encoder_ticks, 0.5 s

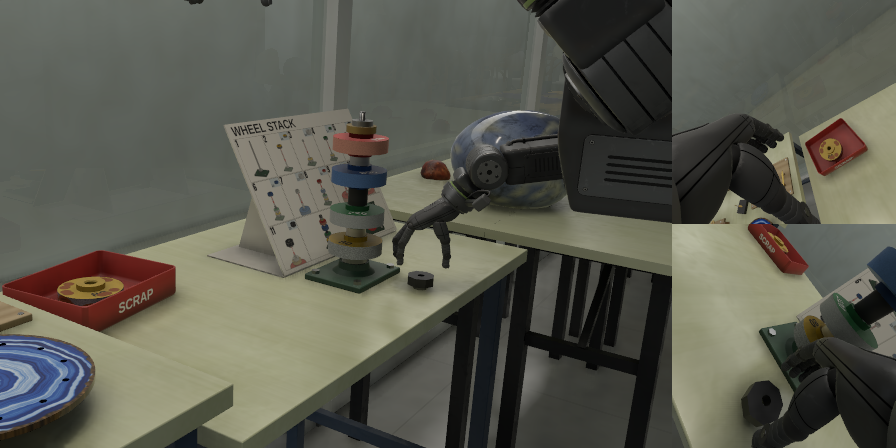R joints -44 54 19 121 48 -43 6, 345 -389 793, 0 0 -100, 98 17 0, 68, tips 12 -2 105, 18 79 105, 3 80 106, -10 80 102, -23 80 90. L joints 136 2 -117 73 -72 68 -115, 566 -53 1225, 0 0 -100, -100 0 0, 81, tips 13 10 103, 18 -89 104, 3 -90 105, -11 -90 102, -24 -88 86. Torso joints 725. Base. Camera 114 876 1207, 29 -92 -27, -95 -31 5
1550,2661,2266,3420,2594,1561,2121,68,12,-2,105,18,79,105,3,80,106,-10,80,102,-23,80,90,3599,2074,714,2875,1230,2820,735,81,13,10,103,18,-89,104,3,-90,105,-11,-90,102,-24,-88,86,725,0,0,2048

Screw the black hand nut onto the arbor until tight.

1574,2653,2224,3384,2583,1588,2108,54,13,13,106,18,72,106,3,76,106,-10,77,102,-23,78,91,3599,2074,714,2875,1230,2820,734,81,13,10,103,18,-89,104,3,-90,105,-11,-90,102,-24,-88,86,725,0,0,2048
